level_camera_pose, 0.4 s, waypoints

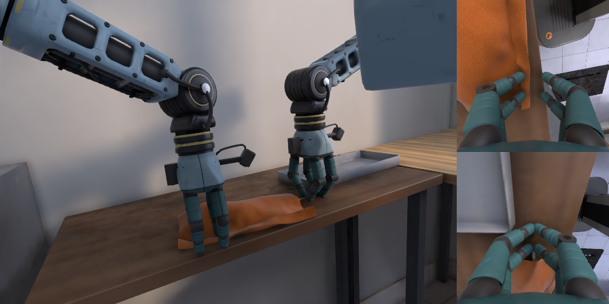R 158 200 520, 0 100 0, 46 0 -89, 0, tips 19 -3 132, 19 7 132, -19 8 130, -19 -7 130. L -52 199 373, 3 100 -8, 24 -9 -97, 24, tips 18 20 132, 19 -20 131, -19 -20 131, -19 20 131. Base. Camera 216, -2 18 98, 99 11 0
R539550380500600500546500411000t500500500i500500500m500500500r500500500 L487550343503600492524491403024t500500500i500500500m500500500r500500500 B500500500

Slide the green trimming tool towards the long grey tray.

R542550381500600500545500411000t500514493i500480490m500486493r500514493 L487550343504600492524491403024m500499501
